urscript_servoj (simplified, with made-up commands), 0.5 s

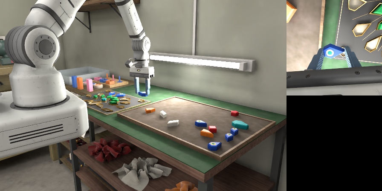R joints -21 42 107 0 31 0, 542 189 68, 0 0 -100, -37 93 0, 49. Torso joints 508. Base. Camera -53 -733 355, 53 81 -27, 83 -55 -3
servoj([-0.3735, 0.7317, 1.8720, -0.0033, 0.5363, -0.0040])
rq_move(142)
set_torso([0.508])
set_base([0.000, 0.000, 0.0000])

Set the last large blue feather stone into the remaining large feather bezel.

servoj([-0.4892, 0.7461, 1.8416, 0.0046, 0.5525, -0.2985])
rq_move(165)
